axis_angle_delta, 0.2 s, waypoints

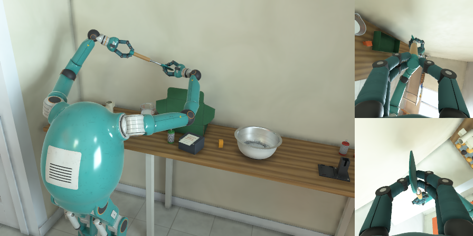R 660 -184 415, 37 93 0, -56 23 -80, 4, tips 0 -10 145, 12 10 146, -12 11 146. L 552 14 517, 44 -79 -43, 13 -42 90, 15, tips 0 17 145, 12 -14 146, -12 -17 147. Base. Camera -1167 -846 1027, 85 27 -45, 32 -95 3

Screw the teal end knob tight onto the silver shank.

right position: 0.0 0.0 0.0; rotation: 0.74 0.65 -0.17 0.4; gripper: 0.0; thumb: 0.0 3.1 -2.0; index: 0.0 -2.1 -1.1; middle: 0.0 -3.1 -1.9
left position: 0.1 0.1 0.1; rotation: 0.44 -0.79 -0.42 27.4; gripper: 0.1; thumb: 0.0 -1.2 -0.5; index: 0.0 0.8 -0.3; middle: 0.0 1.1 -0.4
base: 0.0 0.0 0.0
